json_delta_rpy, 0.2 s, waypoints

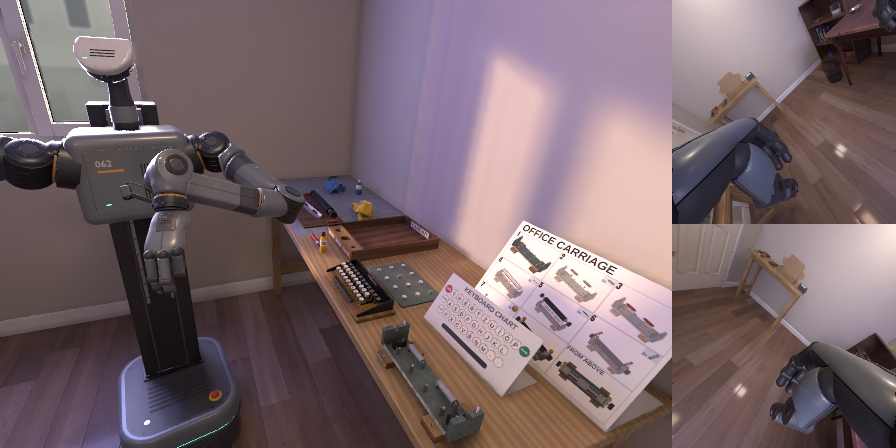R 516 -330 239, 1 -1 -100, 100 -9 1, 22, tips 16 27 123, 25 66 124, 6 66 124, -13 40 67. L 521 16 237, 0 1 -100, -96 30 0, 22, tips 17 -27 123, 25 -66 124, 6 -66 125, -13 -40 66. Base. Camera 1172 0 630, -78 48 -41, 50 86 5

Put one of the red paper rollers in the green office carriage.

{"right": {"position": {"x": 5.2, "y": 2.5, "z": -2.2}, "rotation": {"roll": -0.1, "pitch": 0.3, "yaw": 0.0}, "thumb": {"thumb_x": 0.0, "thumb_y": 0.5, "thumb_z": -0.1}, "index": {"index_x": -0.1, "index_y": 0.2, "index_z": -0.1}, "middle": {"middle_x": 0.0, "middle_y": 0.1, "middle_z": 0.0}, "ring": {"ring_x": 0.0, "ring_y": 0.0, "ring_z": 0.3}}, "left": {"position": {"x": 4.2, "y": 2.5, "z": -2.1}, "rotation": {"roll": -0.1, "pitch": 0.3, "yaw": 0.0}, "thumb": {"thumb_x": 0.1, "thumb_y": 0.2, "thumb_z": 0.0}, "index": {"index_x": -0.1, "index_y": 0.3, "index_z": -0.2}, "middle": {"middle_x": 0.0, "middle_y": -0.5, "middle_z": -0.8}, "ring": {"ring_x": -0.2, "ring_y": 0.5, "ring_z": -0.5}}, "base": {"forward": -5.4, "left": 0.0, "turn_left": -0.2}}
